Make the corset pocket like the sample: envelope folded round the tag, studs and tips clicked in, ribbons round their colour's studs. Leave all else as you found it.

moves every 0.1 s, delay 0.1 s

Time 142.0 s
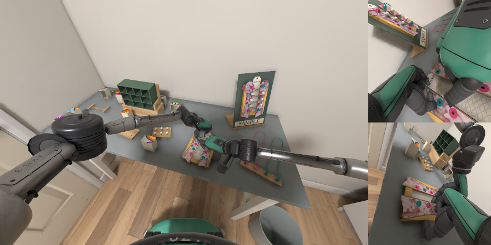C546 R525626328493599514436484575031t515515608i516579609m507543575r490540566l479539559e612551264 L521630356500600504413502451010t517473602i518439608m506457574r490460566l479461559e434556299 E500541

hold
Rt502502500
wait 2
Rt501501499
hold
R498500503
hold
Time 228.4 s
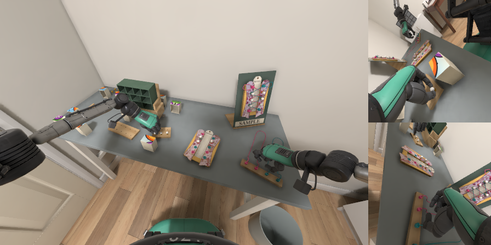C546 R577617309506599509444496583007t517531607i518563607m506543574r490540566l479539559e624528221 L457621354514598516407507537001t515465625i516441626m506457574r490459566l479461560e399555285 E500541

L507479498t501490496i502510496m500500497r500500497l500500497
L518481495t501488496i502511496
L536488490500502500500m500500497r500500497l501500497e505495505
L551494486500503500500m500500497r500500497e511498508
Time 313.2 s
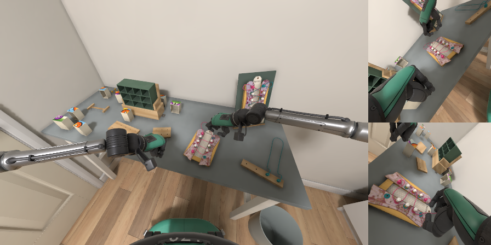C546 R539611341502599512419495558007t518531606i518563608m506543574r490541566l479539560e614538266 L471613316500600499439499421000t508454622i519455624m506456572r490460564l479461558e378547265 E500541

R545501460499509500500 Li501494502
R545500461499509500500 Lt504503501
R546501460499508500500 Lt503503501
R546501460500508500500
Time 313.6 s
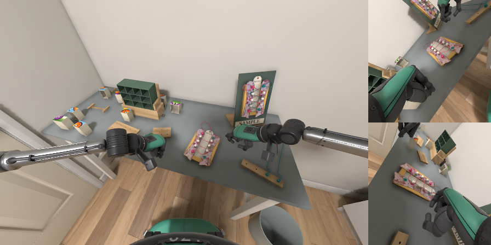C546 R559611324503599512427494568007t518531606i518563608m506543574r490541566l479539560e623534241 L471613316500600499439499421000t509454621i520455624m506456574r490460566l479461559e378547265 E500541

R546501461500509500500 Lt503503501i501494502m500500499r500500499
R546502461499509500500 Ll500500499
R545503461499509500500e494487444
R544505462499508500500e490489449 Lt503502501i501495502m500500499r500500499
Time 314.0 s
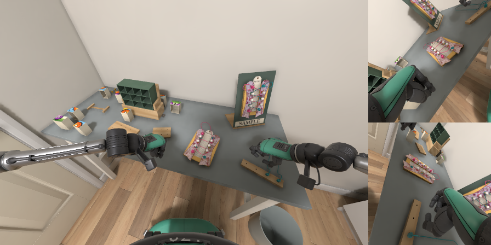C546 R578612307504599511437494577007t518531606i518563608m506543574r490541566l479539560e623528216 L471613316500600499439499421000t509454621i520455624m506456573r490460565l479461558e378547265 E500541

R540507465499507500500 Lt502502501m500500499
R530511474499506499500 Lm500500499r500500499l500500499
R518512484 Lm500500499
R508508493
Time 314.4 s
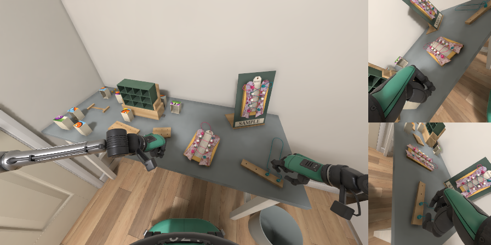C546 R591616296505599511443494582007t518531606i518563608m506543574r490541566l479539560e619524204 L471613316500600499439499421000t509454621i521453625m506456572r490460564l478461557e378547266 E500541

R503503498500501500500 Lt502501500i500499500m500500499r500500499
Lm500500498r500499498l501500499
R500500500 Lm500500498l501499498
Lm500500498
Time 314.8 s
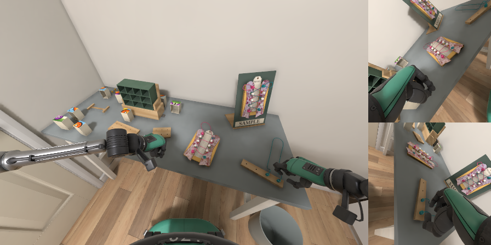C546 R591617295506599511444494583007t518531606i518563608m506543574r490541566l479539560e619524203 L471613316500600499439499421000t509454621i521453624m506456569r490459562l479460556e378547266 E500541

Lr499500499l500500499
hold
R500499499
hold
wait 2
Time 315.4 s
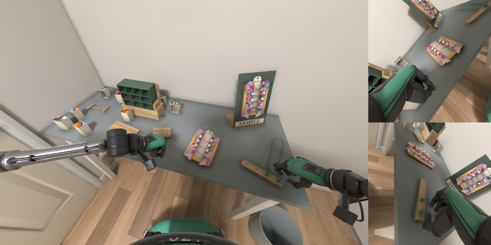C546 R591617295506599511444494583007t518531606i518563608m506543574r490541566l479539560e619524203 L471613316500600499439499421000t509454621i521453624m506456569r490459561l479460555e378547266 E500541

R499510502
R498518503
R499518503
R500513501
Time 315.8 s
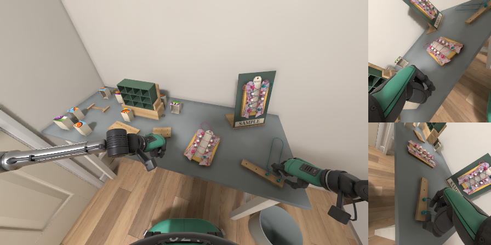C546 R591622296505599510444494583007t518531606i518563608m506543574r490541566l479539560e621525207 L471613316500600499439499421000t509454621i521453624m506456569r490459561l479460555e378547266 E500541

R500507500
hold
hold
hold
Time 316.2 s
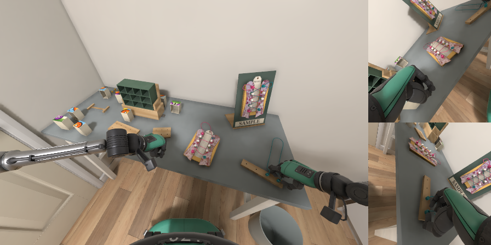C546 R591624296506599511444494583007t518531606i518563608m506543574r490541566l479539560e621526209 L471613316500600499439499421000t509454621i521453624m506456569r490459561l479460555e378547266 E500541

R500499500t500504500i501495500
hold
R500499499i500495500
Rt499502500i500495500
Rt499497500i500495500
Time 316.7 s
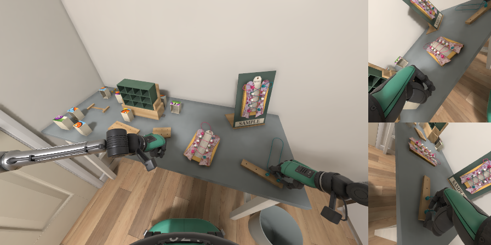C546 R591624296506599511444494583001t518535607i518558608m506543574r490541566l479539560e621526208 L471613316500600499439499421000t509454621i521453624m506456569r490459561l479460555e378547265 E500541

Rt500496500i501495500
Rt500500499i500499499
Rt501505498i501498498m500500499r500500499l500500499
Rt500506498i500497498m500500497r500500497l500500497
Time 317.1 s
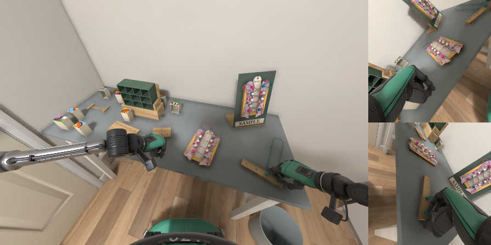C546 R591624296506599511444494583000t517533606i519553607m506543574r490541566l479539560e621525208 L471613316500600499439499421000t509454621i521453624m506456569r490459561l479460555e378547265 E500541

Rt500505498
Rt500503500m500500497r500500497l501500497
Rt500503499i500498499m500500497r500500497
Rm500500497l501501498
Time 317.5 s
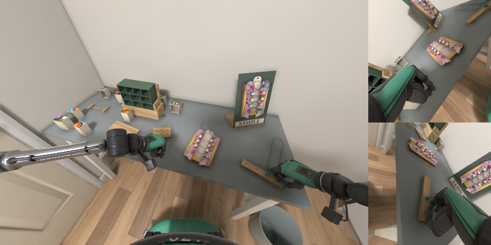C546 R591624296506599511444494583000t518538605i519551606m507543570r490541562l479539556e621525208 L471613316500600499439499421000t509454621i521453624m506456569r490459561l479460555e378547265 E500541

Ri500497499m500500497r500500497l500500498 Lt502500501
R500501501m500500497l500500498
R500502501t500501500i500498500r500501498l500501498
Rt500502500m500501499l500501499
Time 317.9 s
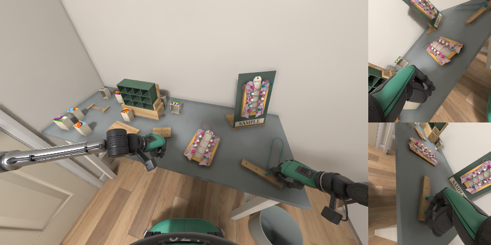C546 R591624296506599511444494583000t518538605i519550606m507543566r490541559l479540554e621526209 L471613316500600499439499421000t509453621i521453624m506456569r490459561l479460555e378547266 E500541

hold
Rt500503499i500497499m500501499r499501499l500501500
Rt500504499m500501498l500501499
R501499500t501505498i501496498r500501498
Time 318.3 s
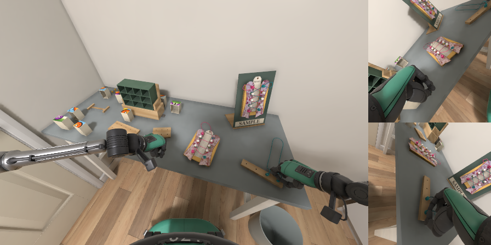C546 R591624296506599511444494583000t518538605i519550606m507545565r490542558l478541553e621526209 L471613316500600499439499421000t509453621i521452624m506456569r490459561l479460555e378547266 E500541

R501491500l500501499
R498483501500499500500t500505498m500500499e496500489
R493479501500498500500t500503499i500498499
R482482504500496500500m500500501l501499500
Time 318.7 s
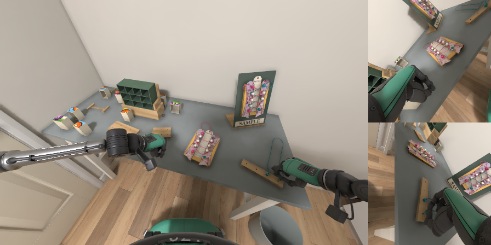C546 R590618296505599511443494582000t518538605i520550607m507545563r490543556l478542552e620525205 L471613315500600499439499421000t509453621i521452624m506456569r490459561l479460555e378547265 E500541

R466490508500493500500r500500501l501499501
R453497510499491500500t500502499m500499502
R449500511500490500500r500499502
R449501511500489501500m500499502l500499501 L500500500
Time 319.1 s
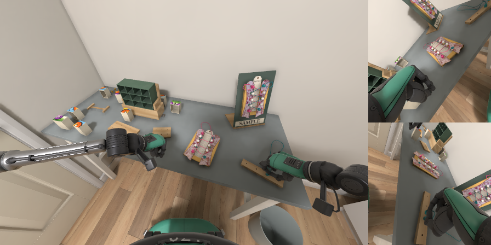C546 R572615300505599511433495574000t518538606i519551607m507544565r490542558l479541552e623527214 L471612315500600499439499421000t509453621i521452624m506456569r490459561l479460555e378547265 E500541

R448501511500489501500
R448500511500489500500l500500501
R449500511501489500500
R449500511501489500500r500500501
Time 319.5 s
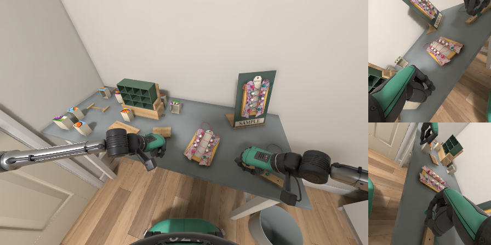C546 R548616305503599512421495561000t518538606i519551607m507544566r490541559l478541554e624533233 L471612315499600499439499421000t509453621i521452624m506456569r490459561l479460555e378547265 E500541

R449500511500490501500e491510553
R451500512500490501500e486508554
R455501515500491500500t500503499r499500499
R463503518500494500500t501504498i501496498m500501499r499501499l500500499
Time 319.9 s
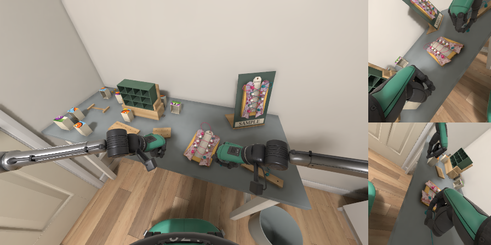C546 R530617310501599511414495550000t518538606i519551607m507544566r490541559l478541554e619538256 L471613316500600499439499421000t509453621i521452624m506456569r490459561l479460555e378547266 E500541

R472502523501497501500m500501498r500501498l500501498
R481503525501498501500t501505498i501495498m500501498r500501498
R487504522t500506497i500495497m500500498r500501498
R491503516500500500500i500494497m500500498l500500499
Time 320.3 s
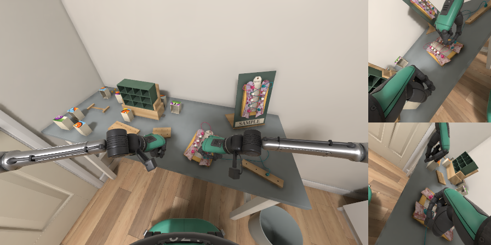C546 R520618320500599512412495547000t518538606i519550607m507545564r490543557l478542552e612540269 L471613316500600499439499421000t509453621i521452624m506456569r490459561l479460555e378547265 E500541

R496502507
R500500502t500505498i501496498
Rt500503499i500498498m500500501l501500500
Rm500500502r500499501l501499501
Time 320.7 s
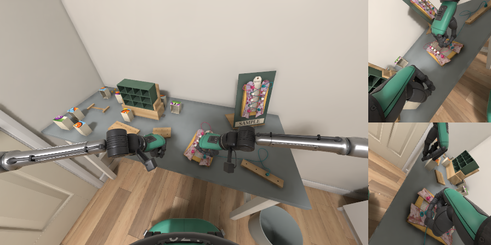C546 R519619322500599511412495547000t518538606i519550608m507545563r490543556l478542551e610541271 L471613316500600499439499421000t509453621i521452624m506456569r490459561l479460555e378547265 E500541

Rm500500503r500499502l501499502
Rr500499502
hold
Rm500499501r500500501l500500501
hold
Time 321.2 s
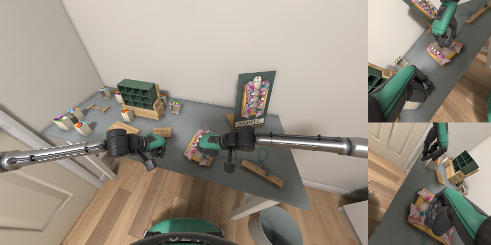C546 R519619322500599511412495547000t518539606i519551608m507544566r490542559l478541553e610541271 L471613316500600499439499421000t509453621i521452624m506456569r490459561l479460555e378547265 E500541

R500501498t500504498i501496498
R500504496m500501499r500500499l500500499
R499506496i501495497
R499505499m500501498r500501498l500501499
R499504501l501501499
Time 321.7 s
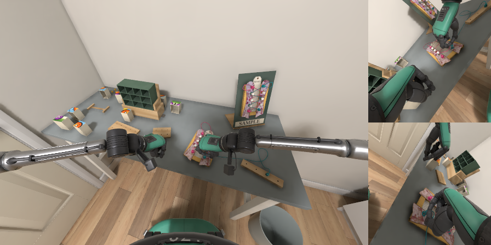C546 R519620321500599511412495547000t518539606i519550608m507545565r490542558l478541553e610542271 L471613316500600499439499421000t509453621i521452624m506456569r490459561l479460555e378547265 E500541

R500503501
R500502500
R501502500
R501503499
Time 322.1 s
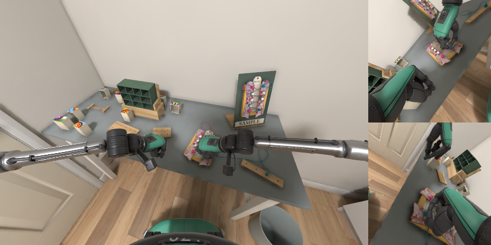C546 R519622321500599511412495547000t518539606i519550607m507545564r490543557l479542552e610542271 L471613316500600499439499421000t509453621i521452624m506456569r490459561l479460555e378547265 E500541

R501504499
R500504499t500505498r500500499
R500503500t500506498i501494497m500500499l500500499
Rt501507497
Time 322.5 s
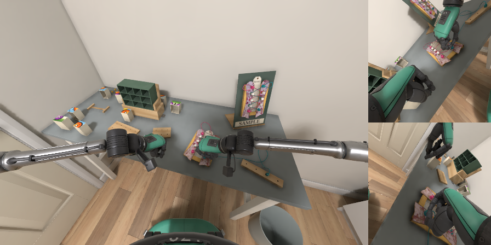C546 R519623321500599512412495547000t518539606i519550607m507545564r490543557l479542552e610543271 L471613316500600499439499421000t509453621i521452624m506456569r490459561l479460555e378547266 E500541

Rt501508497i502493496
Rt501508496i502492495
R501503500t501509495i502491494
R502505501
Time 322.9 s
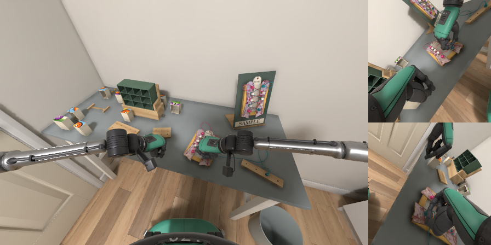C546 R519623321500599512412495547000t518539606i519550607m507545563r490543556l478541551e610543271 L471613316500600499439499421000t509453621i521452624m506456569r490459561l479460555e378547266 E500541

R502507501i502491495
R502508501t501509496
R502508500
R502509500
